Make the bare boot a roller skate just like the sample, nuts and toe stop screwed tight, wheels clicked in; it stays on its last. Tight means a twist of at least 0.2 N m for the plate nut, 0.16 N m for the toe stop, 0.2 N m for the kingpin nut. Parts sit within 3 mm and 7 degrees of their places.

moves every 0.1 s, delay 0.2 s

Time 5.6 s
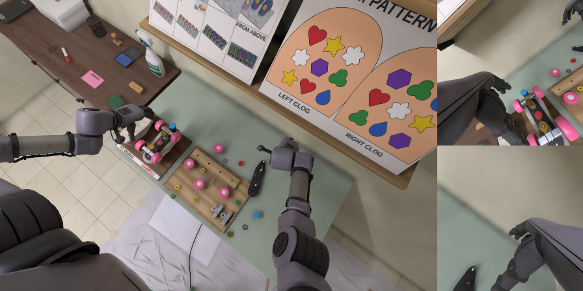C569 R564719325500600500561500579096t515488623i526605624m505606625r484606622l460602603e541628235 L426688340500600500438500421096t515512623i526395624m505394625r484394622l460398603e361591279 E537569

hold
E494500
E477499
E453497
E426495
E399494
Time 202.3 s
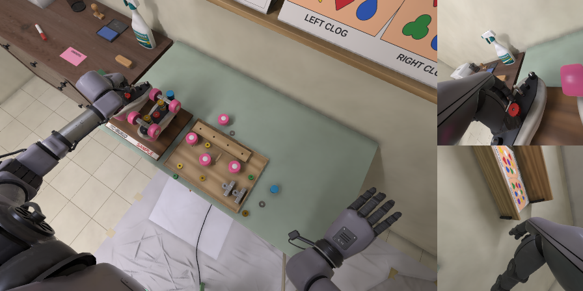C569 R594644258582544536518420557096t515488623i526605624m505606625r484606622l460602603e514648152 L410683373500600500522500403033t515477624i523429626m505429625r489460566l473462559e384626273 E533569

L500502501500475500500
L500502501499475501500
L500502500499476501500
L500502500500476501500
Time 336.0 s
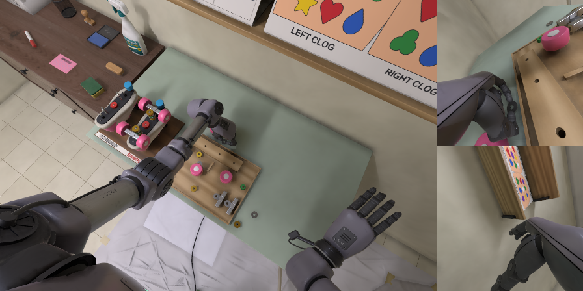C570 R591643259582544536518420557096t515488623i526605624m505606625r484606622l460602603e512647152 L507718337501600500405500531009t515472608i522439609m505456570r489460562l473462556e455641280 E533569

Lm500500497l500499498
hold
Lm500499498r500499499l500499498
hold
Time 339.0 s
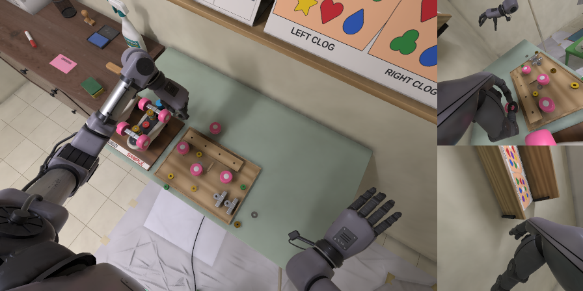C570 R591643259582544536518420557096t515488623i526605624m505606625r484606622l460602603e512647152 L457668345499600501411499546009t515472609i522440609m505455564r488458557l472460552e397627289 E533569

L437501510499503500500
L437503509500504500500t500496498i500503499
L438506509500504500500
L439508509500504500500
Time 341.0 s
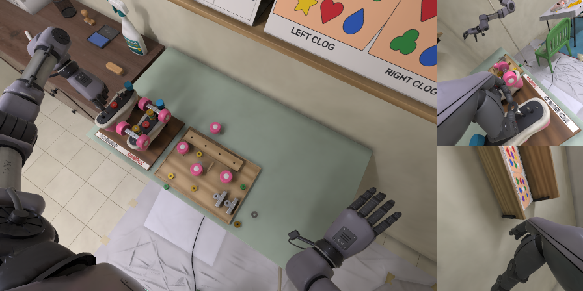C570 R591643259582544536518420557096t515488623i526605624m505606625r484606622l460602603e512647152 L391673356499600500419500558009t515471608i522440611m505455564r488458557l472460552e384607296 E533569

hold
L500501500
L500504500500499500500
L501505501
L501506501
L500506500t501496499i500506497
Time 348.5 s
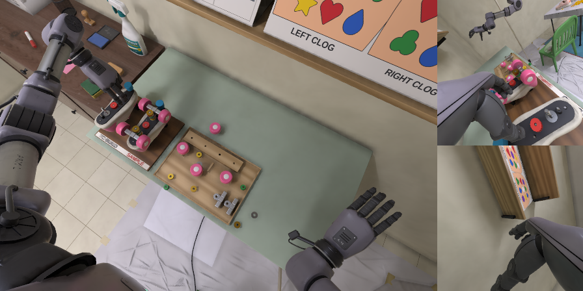C569 R590642260582544537518420557096t515488623i526605624m505606625r484606622l460602603e512646152 L407665361499600500418499557063t515491625i524413625m505413625r489460566l473462559e388610297 E533569

L551501472t500491500i499510500m500511500
L549504470t500498499i500502499m500502499l500500499
L547507467t500502500i500501500m500501500l500501500
L546510463499500499500t500499500i500502500m500502500l500500501
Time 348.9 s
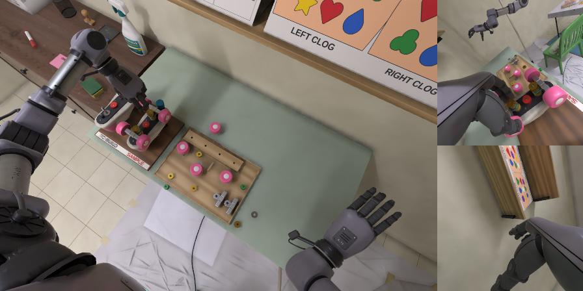C570 R591643259582544536518420557096t515488623i526605624m505606625r484606622l460602603e512647152 L431667350499600501418499558038t515480625i523427626m505427625r489460566l473462559e386616290 E533569

L543511462t500499500i500501500m500501500l500500501
L541511462t501493499i500503499m500503499r500500498l500499498
L537510465t500498500i500501500m500501500r500500501l500500499
L532509470t500497500i500501500m500502500r500500501
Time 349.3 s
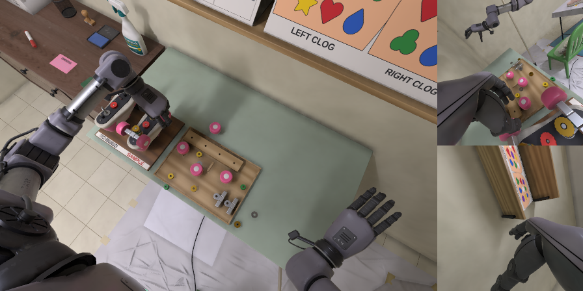C570 R591643259582544536518420557096t515488623i526605624m505606625r484606622l460602603e512647152 L451671333499600500418499557037t515479624i523427625m505427625r489460566l473463560e390627282 E533569

L527507476t500501501i500499501m500500501l500500501
L519505483t500501500i500500501
L511504488
L500508490500497500500i500501500
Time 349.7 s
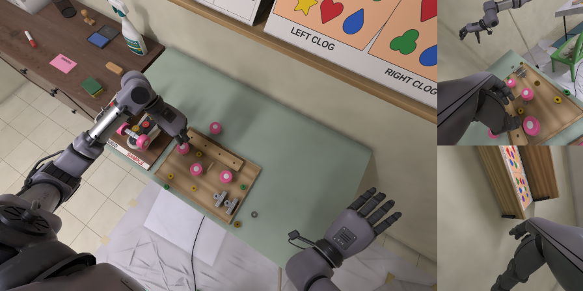C570 R591643259582544536518420557096t515488623i526605624m505606625r484606622l460602603e512647152 L464674321500600500418500557034t515477624i523428625m505429625r489460566l473462559e399638273 E533569

L491514489500492500500
L486522484500487500500
L485529479500484500500
L483538474500480500500
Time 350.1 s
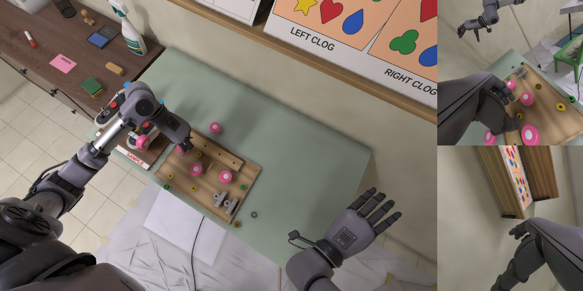C569 R590642260582544537518420557096t515488623i526605624m505606625r484606622l460602603e512646152 L461678316500600500413500550035t515478624i523429626m505428626r489460566l473462559e392636266 E533569

L481542470500478499500
L482539472500479499500
L485532477501483500500
L490524483501487500500
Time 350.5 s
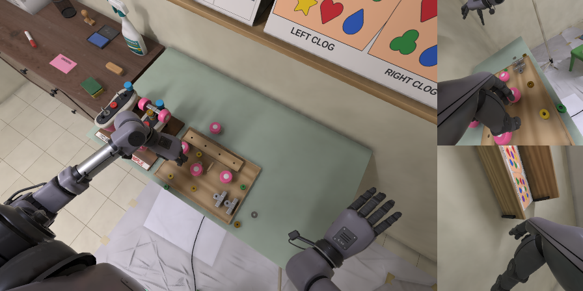C570 R591643258582544536518420557096t515488623i526605624m505606625r484606622l460602603e512647152 L455696304500600499403500522035t515478624i523429626m505428626r489460566l473462559e382634249 E533569

L493516489500491500500
L496507495
hold
hold
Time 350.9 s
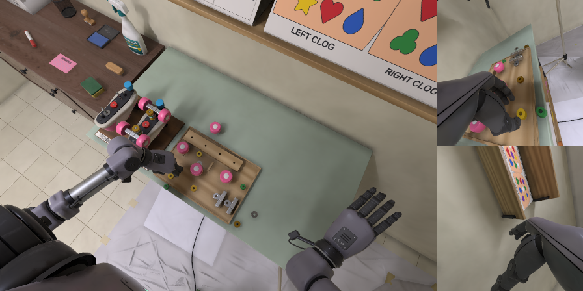C570 R591643259582544536518420557096t515488623i526605624m505606625r484606622l460602603e512647152 L451705298500600500400500505035t515478624i523429626m505428626r489460566l473462559e381633240 E533569

hold
L501505500
L502510500
L502513499
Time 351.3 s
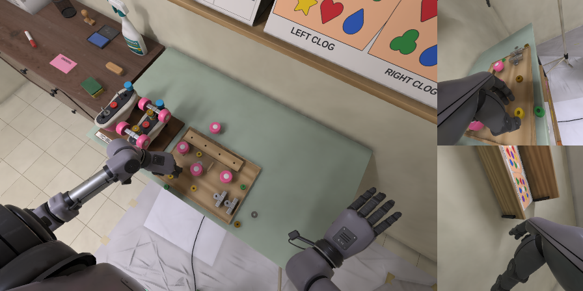C570 R591643259582544536518420557096t515488623i526605624m505606625r484606622l460602603e512647152 L451705298500600500400500505035t515478624i523429626m505428626r489460566l473462559e381634240 E533569

L500514500
L499512501
L500509500
hold
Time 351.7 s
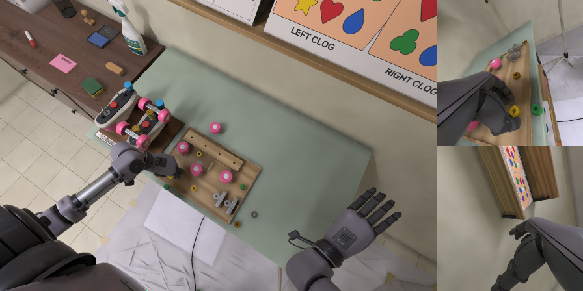C570 R591643259582544536518420557096t515488623i526605624m505606625r484606622l460602603e512647152 L451711298500600500400500505035t515478624i523429626m505428626r489460566l473462559e386637238 E533569

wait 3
Lt500499500i500503500m500502500
Lt500496500i499506500m500505500
hold
Lt500496500i499506500m500505500
Lt500496501i499507500m500505500
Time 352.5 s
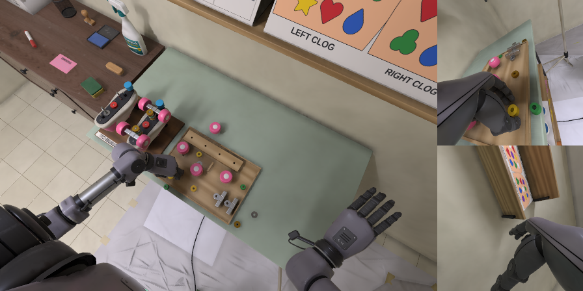C570 R591643259582544536518420557096t515488623i526605624m505606625r484606622l460602603e512647152 L452712298500600500400500505029t515476624i522432626m505432626r489460566l473462559e386638238 E533569

Lt500496501i499507500m500505500
Lt500496500i499508499m500506500
Lt500499499i500504499m500506499
Li500502499m500506500
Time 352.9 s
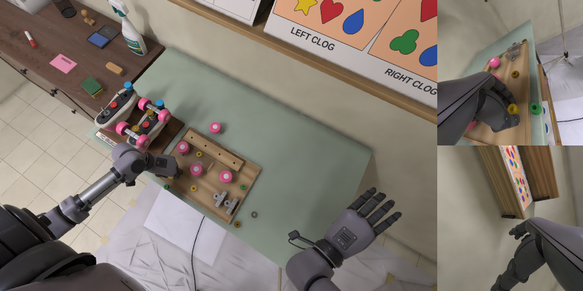C570 R591643259582544536518420557096t515488623i526605624m505606625r484606622l460602603e512647152 L451712298500600500400500505019t515472625i522439626m505438626r489460566l473462559e386638238 E533569

Lt500495499i500504499m500501499
Lt501489498i500505499m500501499r500500498l500500499
Lt501484497i499507498m500503498r500500497l500500497
L500501500t501486497
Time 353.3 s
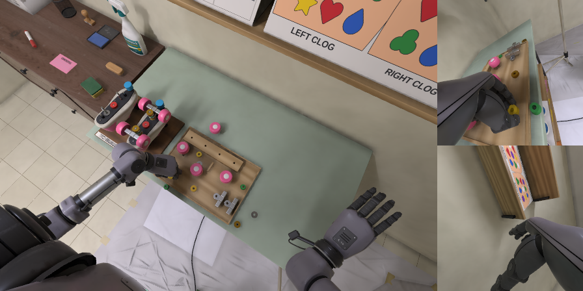C570 R591643259582544536518420557096t515488623i526605624m505606625r484606622l460602603e512647152 L451712298500600500400500505017t515473625i522441626m505441625r489460566l473462559e386638238 E533569

Li499508497m500505497r500500497
Lr500500497l500500498
Ll500500498
L500500500r500500497l500500498
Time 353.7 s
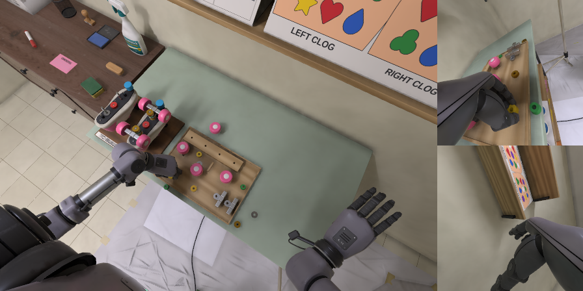C570 R591643259582544536518420557096t515488623i526605624m505606625r484606622l460602603e512647152 L451712298500600500400500505014t515470625i521441626m505440625r489460562l473462556e386638238 E533569

L500494500501498500500l500499498
L500487500501496500500m500505499r500499497l500499498
L498484501500490500500t502491497i500505498m500503499l500499498
L497483503500484500500r500499498l500499498
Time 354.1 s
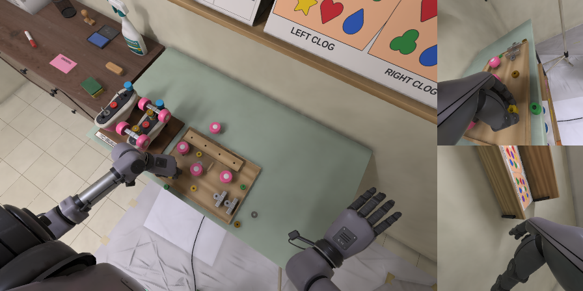C570 R591643259582544536518420557096t515488623i526605624m505606625r484606622l460602603e512647152 L451710298500600500400500503014t515470625i521441625m505441625r489460559l473462554e384636237 E533569

L497481503500479500500r500499499
L497479503500475500500t501490498m500504499r500499499l500499499
L496479503500473499500t501489498i499506499r500499499
L496479504500473499500t501488497i499507498m500505498r500499499
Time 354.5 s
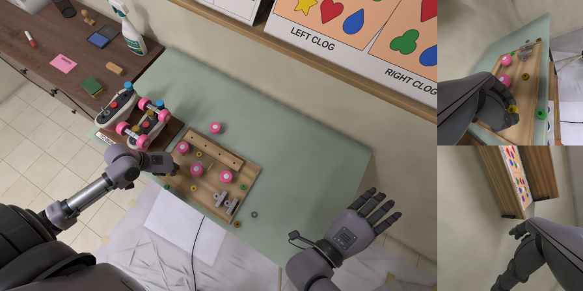C570 R591643259582544536518420557096t515488623i526605624m505606625r484606622l460602603e512647152 L450702299499600500403499477015t515470624i522441625m505440625r488459557l472461552e379631233 E533569

L496479504501473500500t502487497
L496479504501473501500
L496479503500473500500
L496479504500473500500
